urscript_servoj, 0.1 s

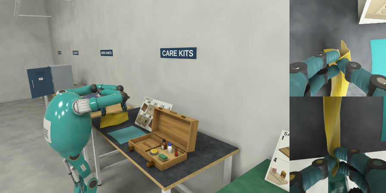R joints 94 35 -68 118 -86 93 25, 305 2 146, 0 1 -100, -21 -98 -1, 0, tips 0 -10 146, 12 3 147, -12 5 147. L joints 100 23 -74 68 -93 85 -36, 533 -52 147, 16 -4 -99, -22 -97 1, 0, tips 0 8 147, 12 -6 148, -12 -4 148. Torso joints 485. Base. Camera -607 -1668 775, 64 73 -24, 74 -67 -4
servoj([1.6457, 0.6102, -1.1874, 2.0680, -1.4990, 1.6187, 0.4374]) # right
rq_move(255) # right
set_thumb([0.000, -0.010, 0.146]) # right
set_index([0.012, 0.003, 0.147]) # right
set_middle([-0.012, 0.005, 0.147]) # right
servoj([1.7490, 0.3953, -1.2921, 1.1935, -1.6287, 1.4788, -0.6350]) # left
rq_move(255) # left
set_thumb([0.000, 0.008, 0.147]) # left
set_index([0.012, -0.006, 0.148]) # left
set_middle([-0.012, -0.004, 0.148]) # left
set_torso([0.485])
set_base([0.000, 0.000, 0.0000])

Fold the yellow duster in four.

servoj([1.6487, 0.6074, -1.1884, 2.0654, -1.4954, 1.6221, 0.4383]) # right
set_thumb([0.000, 0.002, 0.140]) # right
set_index([0.012, -0.007, 0.142]) # right
set_middle([-0.012, -0.004, 0.142]) # right
servoj([1.7502, 0.3939, -1.2914, 1.1903, -1.6280, 1.4795, -0.6362]) # left
set_thumb([0.000, -0.006, 0.140]) # left
set_index([0.012, 0.004, 0.143]) # left
set_middle([-0.012, 0.007, 0.142]) # left
